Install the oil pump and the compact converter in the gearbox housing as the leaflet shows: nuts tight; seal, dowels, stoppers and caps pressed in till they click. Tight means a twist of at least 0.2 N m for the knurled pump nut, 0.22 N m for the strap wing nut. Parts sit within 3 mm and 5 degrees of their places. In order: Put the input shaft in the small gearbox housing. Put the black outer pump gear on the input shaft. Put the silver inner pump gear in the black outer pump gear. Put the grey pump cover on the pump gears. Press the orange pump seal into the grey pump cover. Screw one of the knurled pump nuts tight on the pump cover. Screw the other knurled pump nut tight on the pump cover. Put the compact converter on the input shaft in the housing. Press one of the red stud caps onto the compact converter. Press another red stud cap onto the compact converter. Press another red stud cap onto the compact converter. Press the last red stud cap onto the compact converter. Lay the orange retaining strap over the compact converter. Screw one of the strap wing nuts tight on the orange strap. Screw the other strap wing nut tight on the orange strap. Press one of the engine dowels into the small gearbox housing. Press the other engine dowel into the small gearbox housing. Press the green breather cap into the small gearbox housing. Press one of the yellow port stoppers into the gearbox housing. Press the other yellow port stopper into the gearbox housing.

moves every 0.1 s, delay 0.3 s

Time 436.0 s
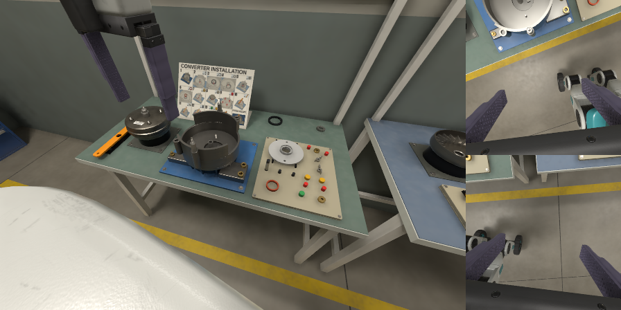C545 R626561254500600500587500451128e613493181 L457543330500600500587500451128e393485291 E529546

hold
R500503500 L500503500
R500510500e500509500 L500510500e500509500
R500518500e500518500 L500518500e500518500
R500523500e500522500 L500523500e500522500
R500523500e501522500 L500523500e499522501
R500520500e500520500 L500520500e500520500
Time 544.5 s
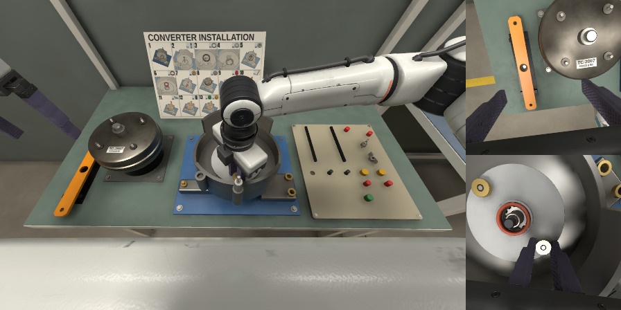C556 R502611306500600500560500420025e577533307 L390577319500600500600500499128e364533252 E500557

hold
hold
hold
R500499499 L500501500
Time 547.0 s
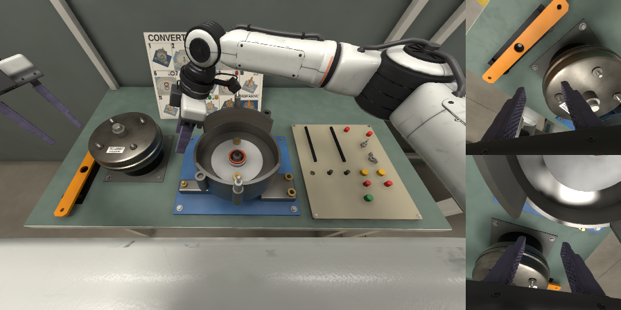C556 R459597329458591493514499401061e558537308 L388589329530593480556500583061e371538268 E500557

R492517505501503503500 L499509508498484495500
R497510502 L499511509499484495500
L499512509499484494500
R500500500 L499516508499485494500
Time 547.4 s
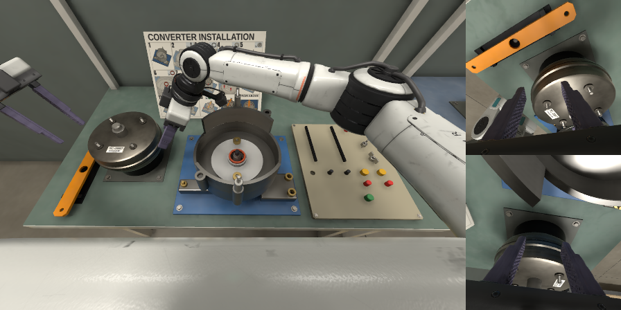C556 R447603337447585499500499400061e552544307 L387592333542590485533500594061e372539269 E500557

L499519507500487496500
L499521504500491497500
R500500500 L499521502
L500513501500499500500
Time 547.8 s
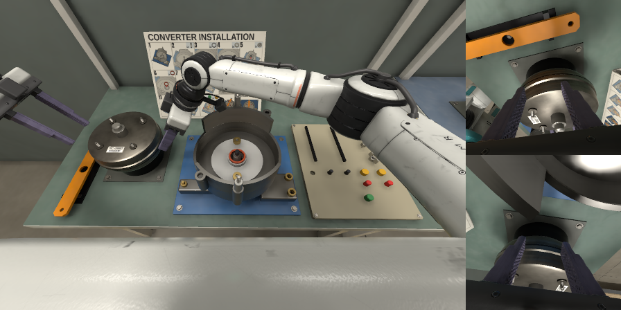C556 R446606337446584500499500400061e552546307 L387598336552585494510500600061e371542268 E500557

L500504501
hold
hold
R498507500 L502507500
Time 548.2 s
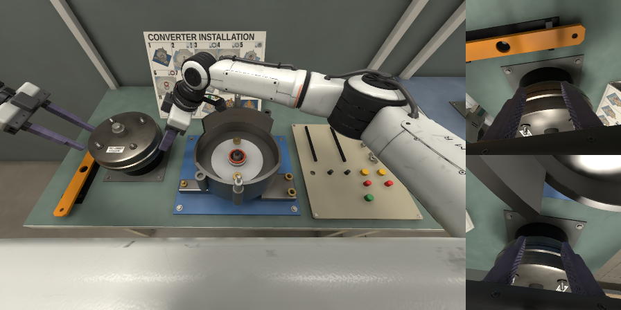C556 R446606337446584500499500400061e552546307 L387606338555584499502501600061e371545266 E500557

R496513500 L504513500
R495513500 L505514500
R494510500 L506510500
R492505500 L508505500
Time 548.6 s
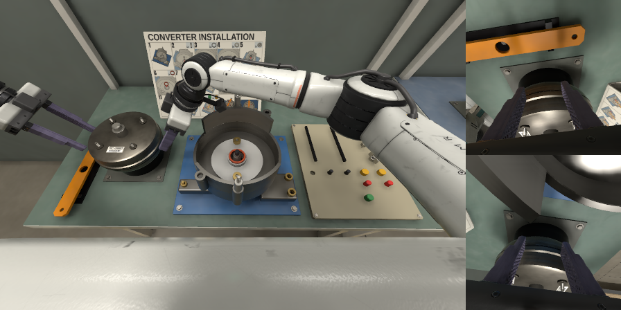C556 R446607337446584500499500400061e551547307 L387607338554584499501500600061e371546267 E500557

R490501500 L510501500
R490500501 L510499500
R487499500 L513499500
R484498500 L516499500
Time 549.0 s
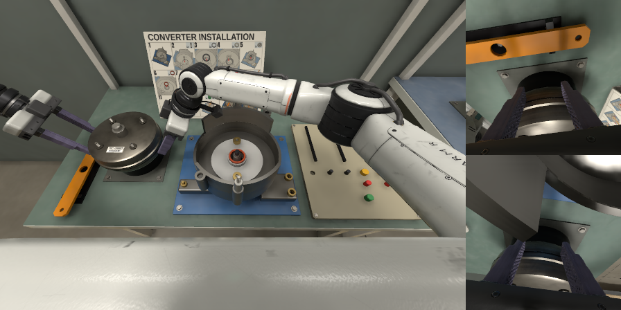C556 R443611337446584500499499400061e548549305 L390611338554584499501501600061e372547266 E500557

R482497500e488497498 L518499501
L519498501
R482495500 L519497501
R482489500 L519491501
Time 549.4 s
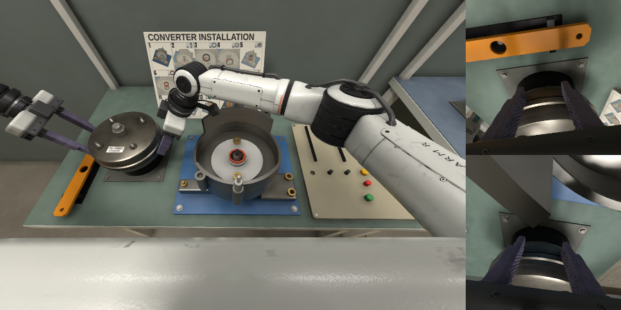C556 R442612337448586499501499400062e545549305 L390612338552586500500500600062e370547264 E500557

R481480500 L519481501
R481465500 L519467501
R481450499 L519452501
R481437497 L519441501
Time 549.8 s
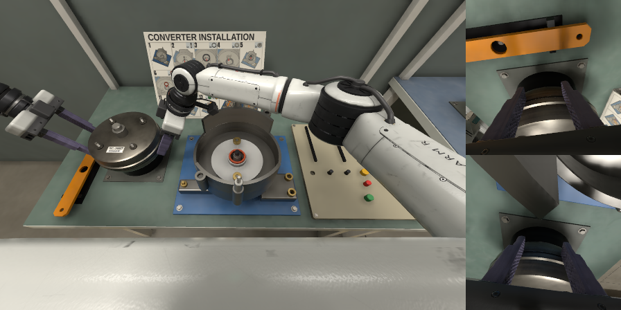C556 R443612337450587498501498400063e544547305 L391612337550586500500500600062e370547263 E500557

R481435496e503474504 L520439501e500485502
R484439495 L523443500e499486502
R488440494 L527446500e500489501
R495444491 L534450497e499491500
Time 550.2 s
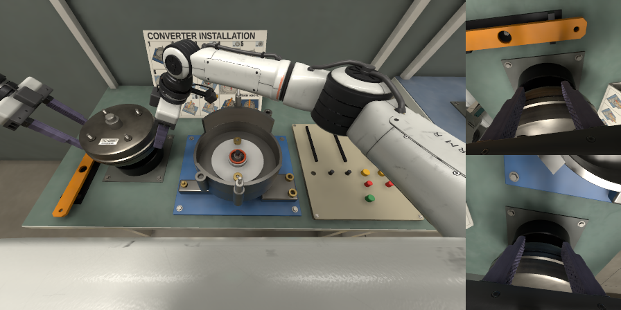C556 R443601337453588499501499400062e544541305 L391600336549587498498503600062e370543263 E500557

R501449489 L540454495
R508458487500502510500 L548462493
R514463486 L553467492
R518470484 L558475490
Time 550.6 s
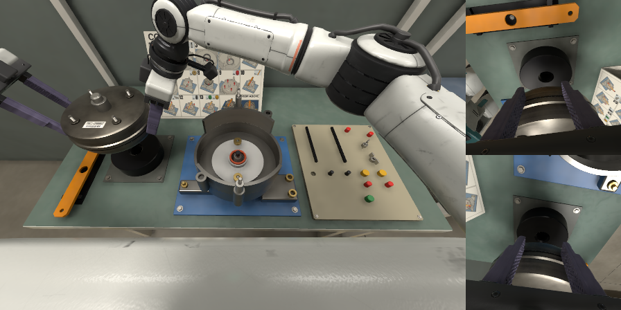C556 R446585337453588500501500400062e548532306 L394584336549587498498504600062e370538263 E500557

R520474483 L559479488504503492500
R520478483e541501496 L560482488
R520478483 L560483488
R521478484 L560483488
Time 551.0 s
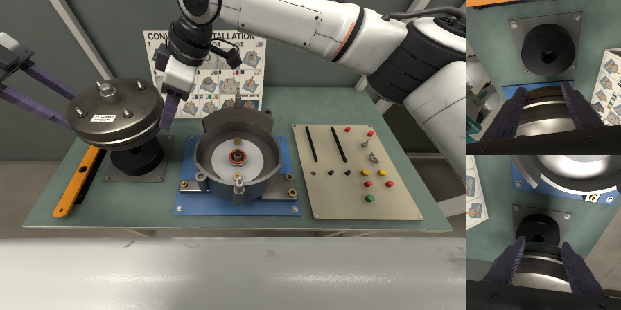C556 R460578333453588500500500400062e562529307 L407577332548588498498504600062e368537260 E500557

R521479485 L560483489
R521480487 L560483491
R522480488 L560484492
R522480489 L560484493
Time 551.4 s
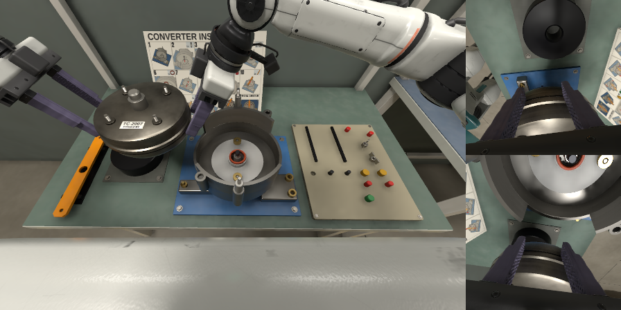C556 R477578327453588500500500400062e580530305 L424577327548588498499504600062e368537259 E500557

R523481491e534502481 L560484493e508501516
R523482493 L559484495
R523483494 L559485496
R523483495 L559486498
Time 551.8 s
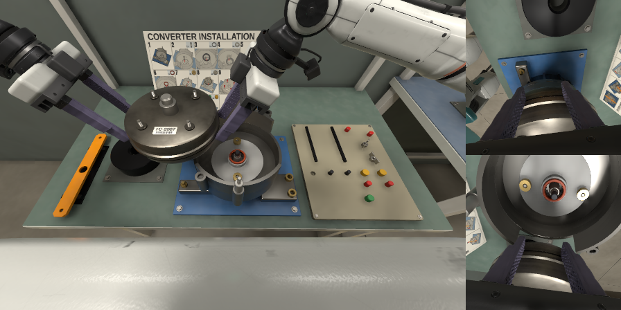C556 R494578324452588500499500400062e596532298 L442577324548588497499504600062e370539264 E500557

R523484496 L558485498
R521484497 L556484498
R518484496 L552484498
R510484497 L544483499
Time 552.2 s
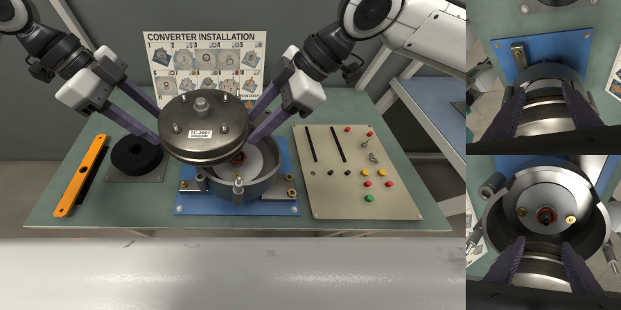C556 R512578322452588500499499400062e610533289 L459578322548588497499504600062e375540273 E500557

R502484497 L535483499
R492483497 L526483498
hold
hold
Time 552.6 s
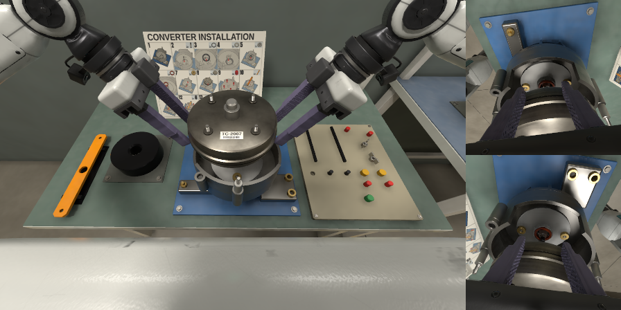C556 R526579322451587500499499400062e619535279 L474579322548588497500503600062e382542282 E500557

hold
hold
R483490498 L517488499
R483496498 L516495500
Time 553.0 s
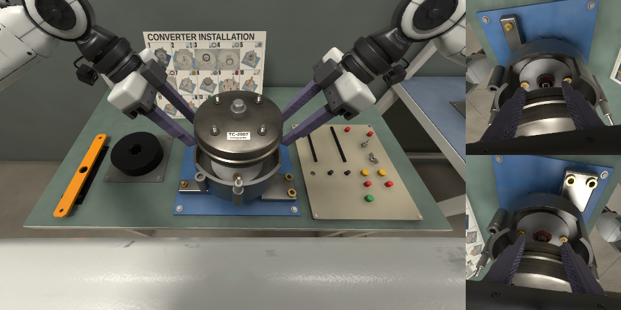C556 R529579322451587500498499400062e621535277 L476579322548588497500503600062e384542284 E500557

R483500497 L516499499
R483499498 L516498499
R483498497 L516497498
R484496497 L517495499
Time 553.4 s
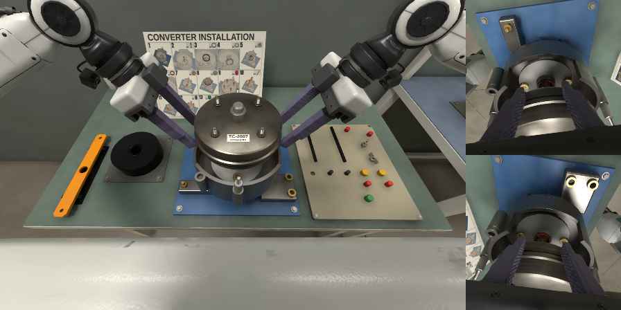C556 R529582322451587500498499400062e621536277 L476582322548588497500503600062e384543283 E500557

R484494498 L517493499
R484492498e500500500 L517492499
R483493498 L516493499e497501497
R483495498 L516495499
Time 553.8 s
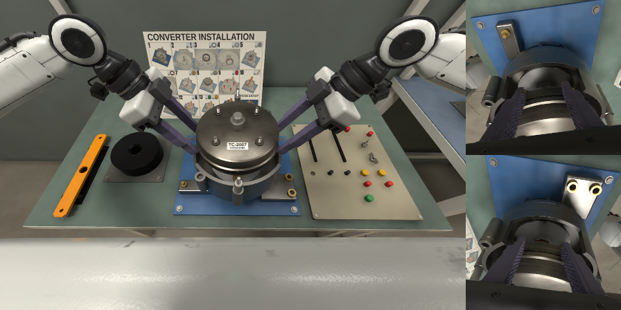C556 R529589322451587500498499400062e621539276 L476589322548588497500503600062e383546282 E500557

R483498497 L517497498
R484499498 L517498499
R483498498 L517497499
R483497498 L516496499
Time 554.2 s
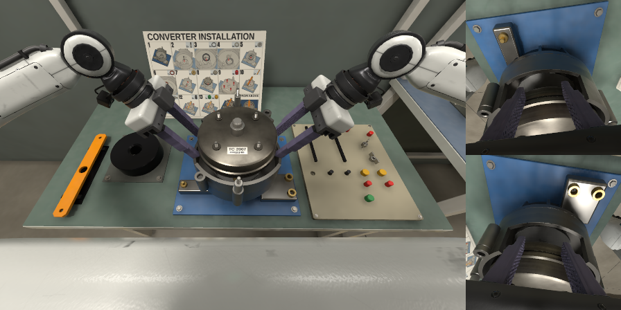C556 R529593322451587500498499400062e621539276 L476594322548587497500503600062e382547281 E500557

R483498498 L516497499
hold
hold
hold
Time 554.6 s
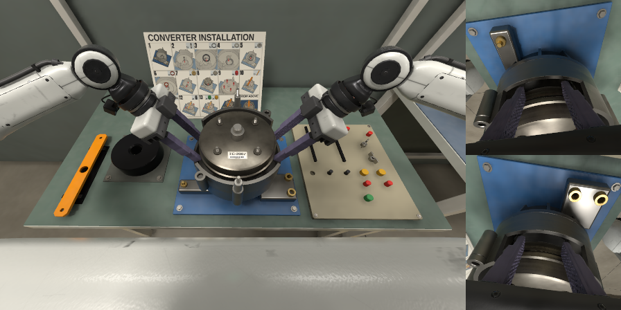C556 R529598323450587501499500400062e622542276 L476598323550587499500501600063e382549281 E500557

R490495500 L509496500
R496495500 L503496500
R503495500 L497495500
R509494500 L490494500
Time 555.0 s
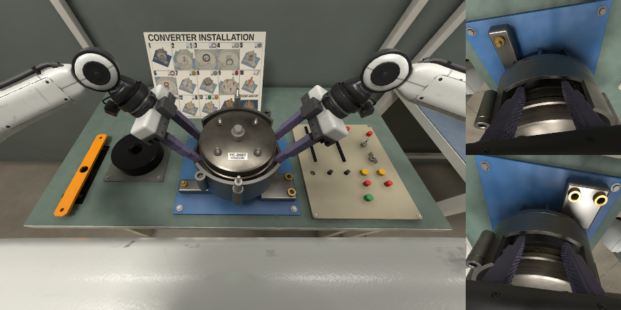C556 R529598322449586500499499400062e622542276 L477598323551586499501501600062e382550280 E500557

R512493500 L488494500
R509492500 L489495500
R505486500 L487501500500503501500
R503481499500499500471 L483508499500507503500
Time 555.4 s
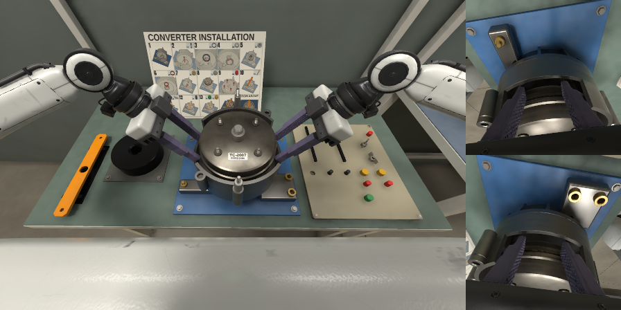C556 R531597322446584500499500400061e624542273 L475596323554584499501500600061e380549278 E500557

R509488497500497498500 L475511498500512504500
R518498496500494496500 L467510497501515505500
R528506493500489494500 L464509497501517506500
R537511491501486491500 L463508498501517507500
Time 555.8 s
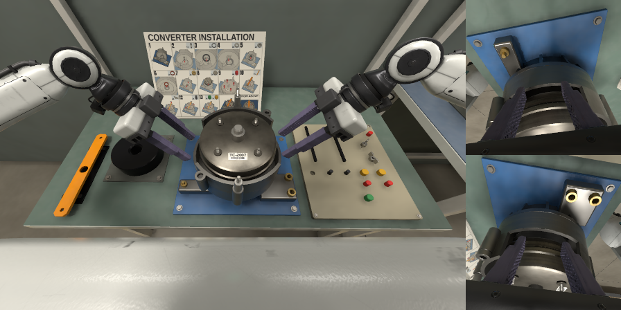C556 R533591322446584500500500400061e625540271 L469597323553585497506500600061e378549275 E500557

R541514491501485490500 L463507498502517507500
R542515491502484490500e506495490 L463507498503517506500
R542515491502484491500e506493490 L463506498503517506500
R542514491503485491500e506496488 L463506498503517506500
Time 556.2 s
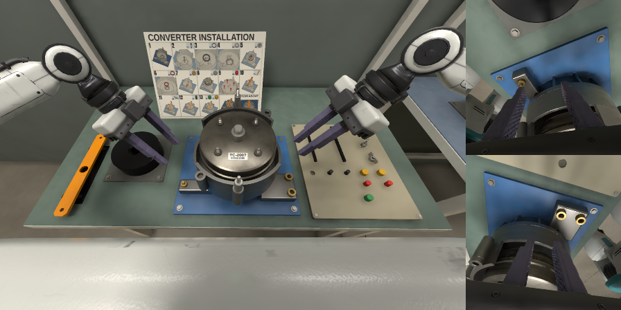C556 R545593319454589494515500401032e627539268 L453602322543589486531500595061e376548274 E500557

R542513492504485491500 L463506499503517506500
R542513492504485491500 L463506500504517506500
R542514492504485491500 L463506499504517505500
R542514493505484491500 L463506499504517505500
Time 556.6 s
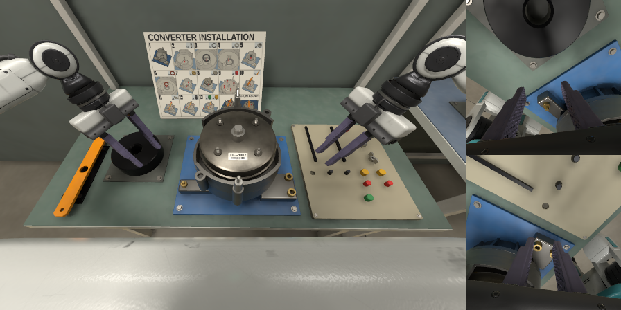C556 R564600315469594488538500407032e630537263 L437605321531593480555500584061e374546271 E500557

R542515493506484491500 L463506500505517505500
R541516493506485492500 L464505500505517504500
R541518493506485493500 L464505500505516504500
R539520494506485494500 L464506501505516504500
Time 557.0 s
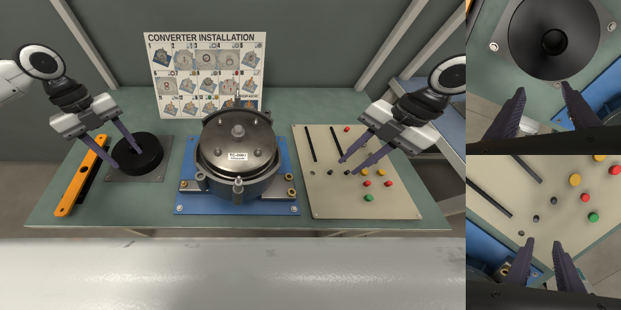C556 R583606312484598489559500419032e633536255 L420608321518596480575500566061e372545268 E500557

R529520496505489495500 L464507501505517503500
R518518498504493496500 L464507501506517503500
R509511499 L464507501506517502500
L464507501506517502500
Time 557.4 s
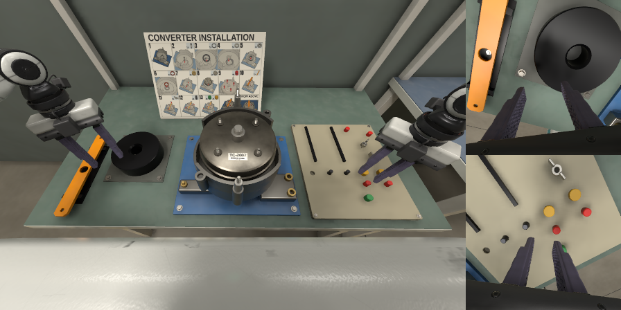C556 R601614309496600496576500435032e636535244 L404610321508598484589500545061e369543262 E500557

L465508501507517502500
R500500500500500500500 L467509501506516501500
L474510501505513500500
L482510501504509500500
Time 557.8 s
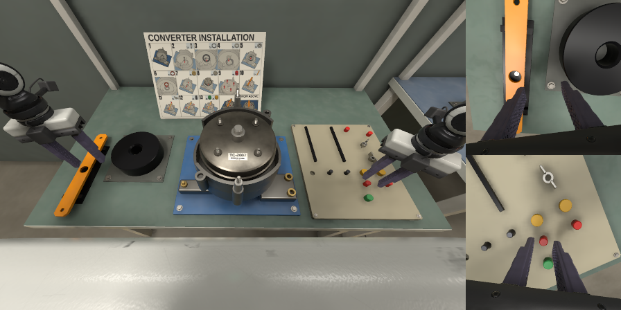C556 R606620308500600500580500440032e636535242 L387614321502600492598500520061e366541255 E500557

L490506500502504501500
L497502500
hold
hold
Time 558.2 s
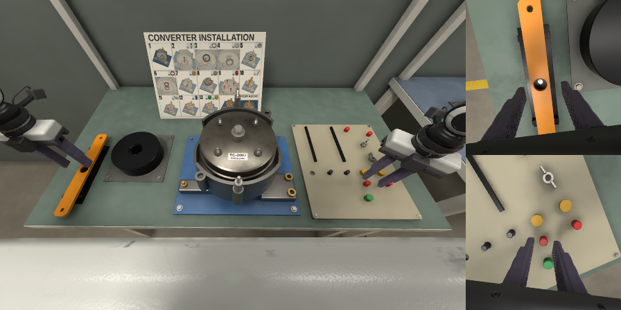C556 R606620308500600500580500441032e636534242 L376618322501600500600499500061e364539249 E500557

R500509500
R500518500
R500518500
R500513500
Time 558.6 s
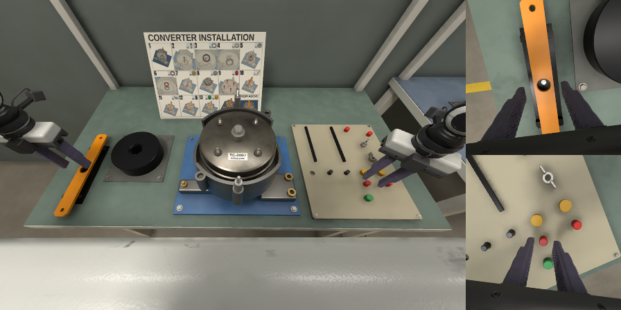C556 R606620308500600500580500440032e636534242 L375619322500600500600500499061e364539248 E500557

R500507500
hold
hold
R500499500500500500476
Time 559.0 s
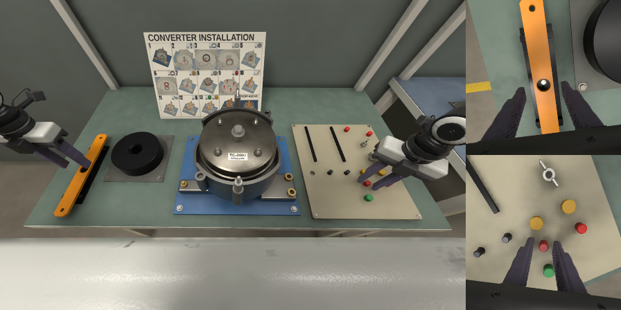C556 R606627308500600499580500441032e636536243 L375619322500600500600500499061e364539248 E500557

hold
hold
hold
R500498500
R500488500
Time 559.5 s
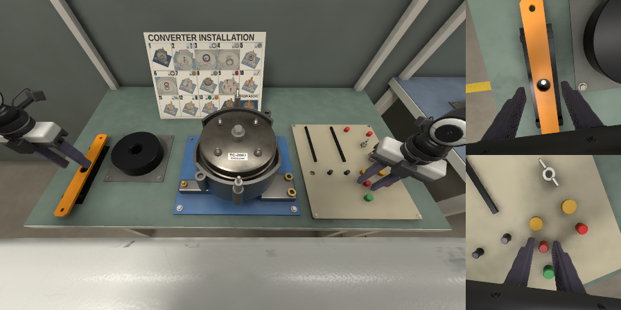C556 R606627308500600499580500440019e636536243 L375619322500600500600500499061e364539248 E500557

R497476501
R487467503
R477463505
R467465507 L500500500
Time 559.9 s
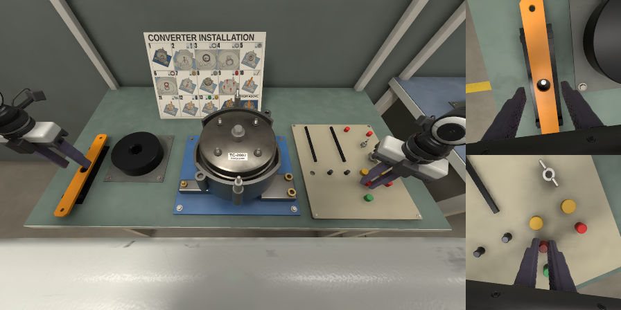C556 R606625308500600499580500440015e636536243 L375619322500600500600500499061e364539248 E500557

R460469509
R456473511e492501533
R454476511e488500538
R453477511e485498540
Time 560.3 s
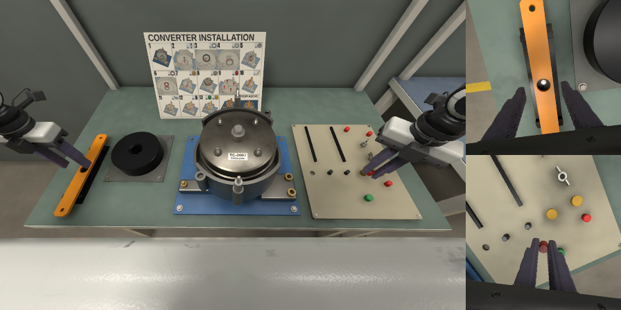C556 R597609310500600500580500440015e635535246 L375619322500600500600500499061e364539248 E500557

R452479510500500501500e481499539 Le499496501
R452479511
R452481511
R452481511
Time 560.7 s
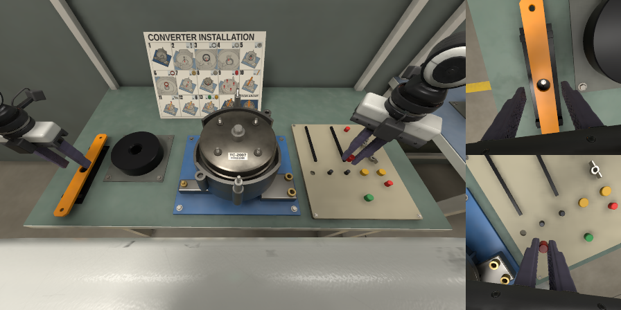C556 R577598315500600500580499440015e630535263 L375618322500600500600500499061e364539248 E500557

R452481511
R452482511
R451483511e462489533
R451482512e460485529
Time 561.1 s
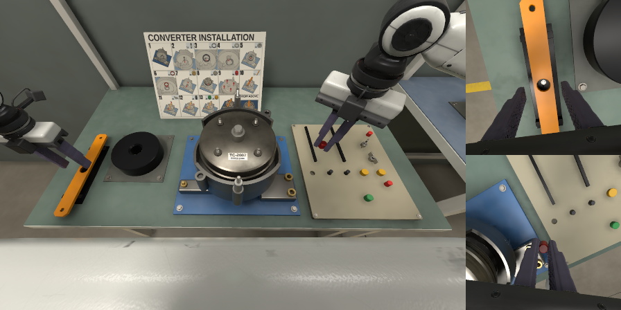C556 R555589320500600499580500440015e618534281 L375618322500600500600500499061e364538248 E500557

R451482511e460477524
R451483511e457478521
R451484512e455485518
R450486512
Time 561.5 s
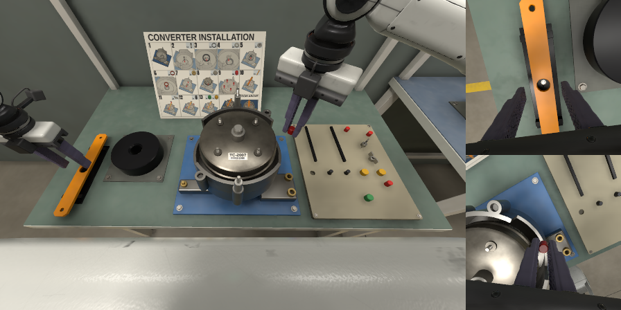C556 R533581325500600499580499440015e601530297 L375619322500600500600500499061e364538248 E500557

R451489511
R452495511
R455502511
R468509508
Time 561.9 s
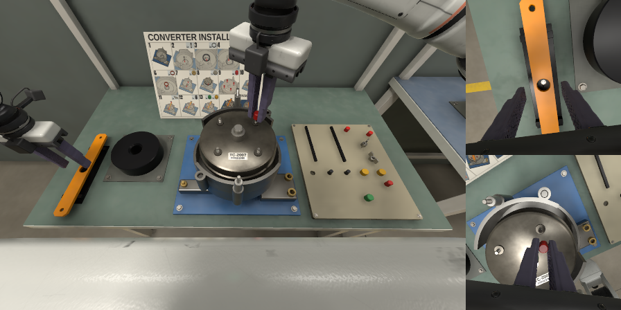C556 R511573330500600499580499440015e580521305 L375618322500600500600500499061e363538248 E500557

R483513505
R494509503
R499503501
hold
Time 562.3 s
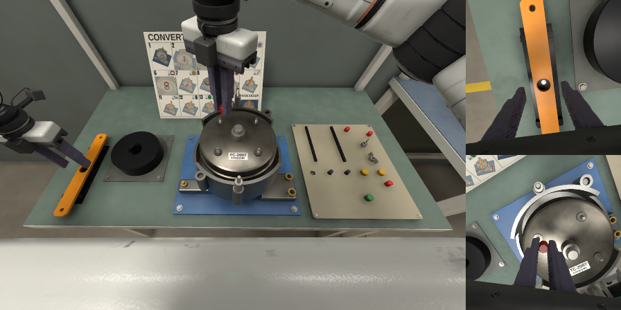C556 R493574334500600499580499440015e561521308 L375618322500600500600500499061e364538248 E500557

hold
R500507500
R500514500
R500516500
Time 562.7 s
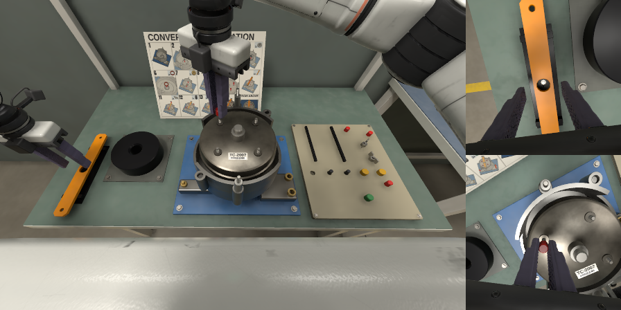C556 R491576335500600500580500440015e560522308 L375618322500600500600500499061e363538248 E500557

R500513500e500503501
R500512500
R500510500
R500508500
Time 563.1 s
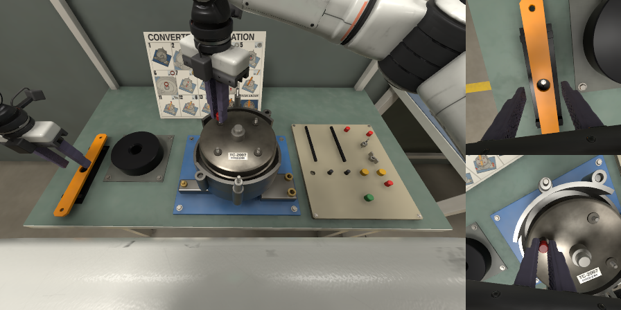C556 R491581335500600500580500440015e560524308 L375618322500600500600500499061e363538248 E500557

R500507500
R500504500
R500500500
R500500500
hold
